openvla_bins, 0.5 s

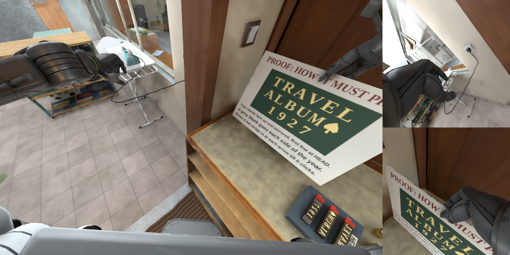R 391 -148 376, -35 47 81, 72 -42 55, 0, tips 12 35 104, 18 45 106, 3 43 105, -12 40 102, -22 40 91. L -238 -178 447, 3 21 98, -4 98 -21, 18, tips 12 -17 104, 12 -61 106, 6 -36 63, -8 -34 56, -17 -33 50. Base. Camera 535, 0 -65 -76

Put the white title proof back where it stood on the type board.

144 131 150 129 118 116 0 128 128 128 128 128 128 128 128 128 128 127 127 128 128 128 128 128 128 128 128 128 58 128 128 128 128 128 128 128 128 128 128 128 128 128 128 128 128 128 128
